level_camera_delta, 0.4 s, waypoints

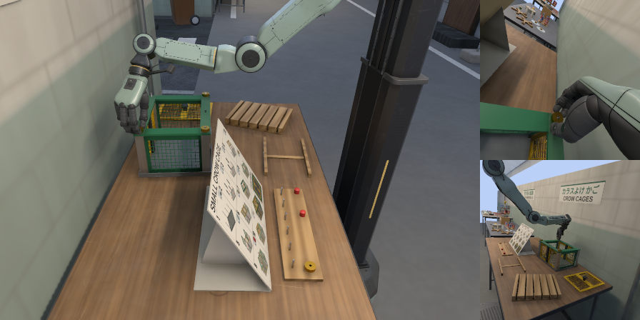R -323 542 1010, 0 100 0, -35 0 -94, 21, tips 19 34 148, 31 74 150, 8 74 150, -13 49 77. Base. Camera 737, 1 55 84, 100 -3 0

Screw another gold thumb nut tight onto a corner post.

R500499500500537501485t503523493i498488496m499487495r500500496 B500500500
